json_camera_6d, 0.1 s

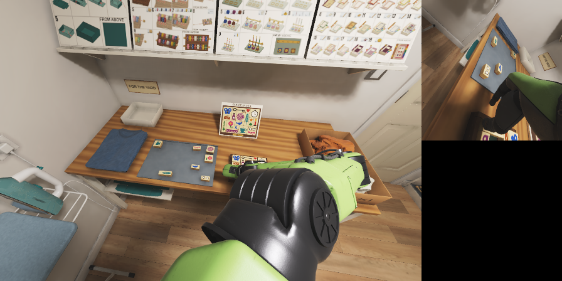R 109 196 823, 17 40 90, -92 -25 29, 16, tips 15 25 124, 15 69 125, 6 43 74, -10 40 66. Base. Head -52 49. Camera 828, 0 -66 -75
{"arm": {"position": [0.109, 0.196, 0.823], "rotation": [-0.339, 0.882, -0.327, -0.925, -0.248, 0.289], "gripper": 0.016, "thumb": [0.015, 0.025, 0.124], "index": [0.015, 0.069, 0.125], "middle": [0.006, 0.043, 0.074], "ring": [-0.010, 0.040, 0.066]}, "base": [0.000, 0.000, 0.000], "head": [-0.901, 0.851]}

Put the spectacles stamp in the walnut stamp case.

{"arm": {"position": [0.109, 0.196, 0.822], "rotation": [-0.339, 0.882, -0.326, -0.924, -0.248, 0.289], "gripper": 0.016, "thumb": [0.015, 0.026, 0.124], "index": [0.015, 0.069, 0.125], "middle": [0.006, 0.043, 0.074], "ring": [-0.010, 0.040, 0.066]}, "base": [0.009, 0.000, 0.108], "head": [-0.898, 0.851]}
